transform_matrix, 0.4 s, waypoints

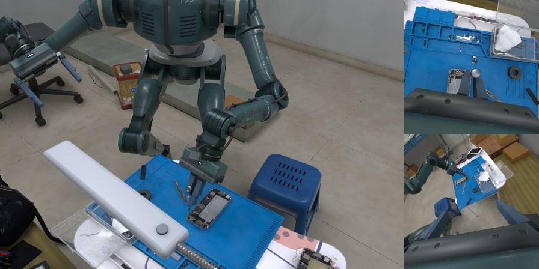R 435 -238 756, 34 72 -60, 78 -57 -24, 110. L 596 146 564, 41 -27 -87, -55 -83 -1, 9. Camera 1133 235 1196, -78 -9 -61, -13 99 2
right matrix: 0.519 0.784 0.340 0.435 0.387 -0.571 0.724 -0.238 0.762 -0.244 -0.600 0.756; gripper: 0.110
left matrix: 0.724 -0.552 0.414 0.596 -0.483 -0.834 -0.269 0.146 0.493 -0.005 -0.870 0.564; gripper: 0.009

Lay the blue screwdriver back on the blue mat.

right matrix: 0.519 0.784 0.340 0.435 0.388 -0.571 0.724 -0.238 0.762 -0.244 -0.600 0.756
left matrix: 0.519 -0.801 0.299 0.598 -0.697 -0.599 -0.394 0.148 0.495 -0.004 -0.869 0.563; gripper: 0.000
